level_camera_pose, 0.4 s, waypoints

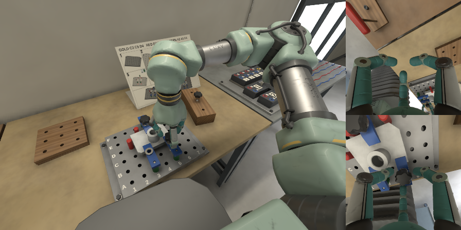R -8 360 285, 1 100 0, 96 -1 -28, 49, tips 0 -32 146, 28 16 147, -28 16 147. L -513 256 53, 0 100 0, -54 0 84, 30, tips 0 23 133, 20 -12 132, -20 -12 132. Base. Head -22 43. Camera 470, 0 68 73, 100 0 0
R498590321501600500596499472049t500500500i500500500m500500500 L372564263500600500446500584030t500500500i500500500m500500500 B500500500 E500500

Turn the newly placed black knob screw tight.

R498590321501600500579499561049 L372564263500600499445500584030 E501500
